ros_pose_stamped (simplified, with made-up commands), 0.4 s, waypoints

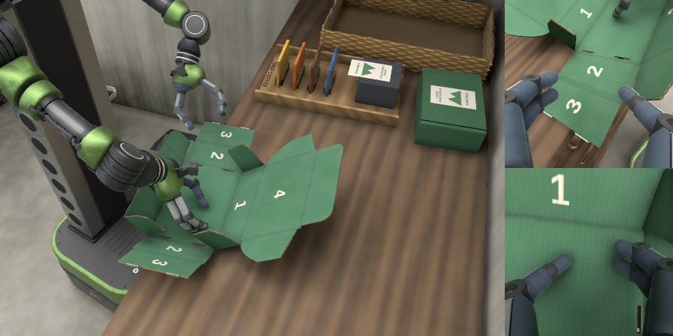R 497 -135 843, 57 16 -81, 46 -88 15, 50, tips 0 -30 143, 12 37 146, -12 37 146. L 346 89 889, 74 -43 -52, -65 -65 -39, 71, tips 0 44 145, 12 -43 146, -12 -44 147. Base. Camera 934 -601 1687, -36 56 -74, 84 54 0
right_pose: {position: {x: 0.4967, y: -0.1352, z: 0.8425}, orientation: {x: -0.917, y: -0.247, z: -0.312, w: 0.003}}
right_gripper: {position: 0.0497}
right_thumb: {thumb_x: 0.0000, thumb_y: -0.0299, thumb_z: 0.1435}
right_index: {index_x: 0.0115, index_y: 0.0371, index_z: 0.1462}
right_middle: {middle_x: -0.0115, middle_y: 0.0367, middle_z: 0.1463}
left_pose: {position: {x: 0.3456, y: 0.0894, z: 0.8886}, orientation: {x: 0.765, y: -0.417, z: 0.491, w: 0.015}}
left_gripper: {position: 0.0706}
left_thumb: {thumb_x: 0.0000, thumb_y: 0.0440, thumb_z: 0.1455}
left_index: {index_x: 0.0115, index_y: -0.0435, index_z: 0.1464}
left_middle: {middle_x: -0.0115, middle_y: -0.0438, middle_z: 0.1466}
base: {forward: 0.0000, left: 0.0000, turn_left: 0.000}

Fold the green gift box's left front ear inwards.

right_pose: {position: {x: 0.4929, y: -0.1338, z: 0.8288}, orientation: {x: -0.919, y: -0.251, z: -0.304, w: -0.007}}
right_gripper: {position: 0.0801}
right_thumb: {thumb_x: 0.0000, thumb_y: -0.0596, thumb_z: 0.1459}
right_index: {index_x: 0.0115, index_y: 0.0374, index_z: 0.1463}
right_middle: {middle_x: -0.0115, middle_y: 0.0371, middle_z: 0.1463}
left_pose: {position: {x: 0.3417, y: 0.0868, z: 0.8793}, orientation: {x: 0.785, y: -0.420, z: 0.447, w: 0.095}}
left_gripper: {position: 0.0589}
left_thumb: {thumb_x: 0.0000, thumb_y: 0.0371, thumb_z: 0.1452}
left_index: {index_x: 0.0115, index_y: -0.0366, index_z: 0.1464}
left_middle: {middle_x: -0.0115, middle_y: -0.0368, middle_z: 0.1466}
base: {forward: 0.0000, left: -0.0001, turn_left: 0.000}
